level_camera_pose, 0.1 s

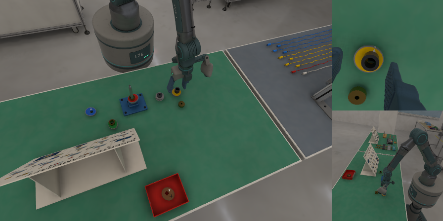R 136 695 517, 8 100 4, 94 -9 34, 64. Base. Camera 746, 6 88 47, 100 -7 0
R534674379508600504594491534064 B500500500

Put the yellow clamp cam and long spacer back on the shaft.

R534677379508600504594491534064
